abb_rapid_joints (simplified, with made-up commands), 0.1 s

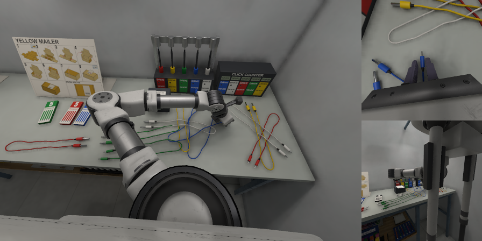R joints -49 88 100 128 110 55 155, 661 -195 15, 26 -44 -86, -86 -52 0, 21. Torso joints 590. Base. Head 4 54. Camera 242 5 572, 59 4 -81, 6 -100 0
MoveAbsJ [-48.8,88.2,99.9,127.7,110.0,54.6,154.8], v10, fine, tool0;
g_MoveTo 21.0;
Set_torso [590.4];
Set_base [0.0,0.0,0.0];
Set_head [3.6,54.1];

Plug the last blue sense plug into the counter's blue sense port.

MoveAbsJ [-48.7,88.0,100.2,127.4,109.9,54.6,154.9], v20, fine, tool0;
g_MoveTo 0.0;
Set_base [0.1,0.0,0.0];
Set_head [3.4,54.0];
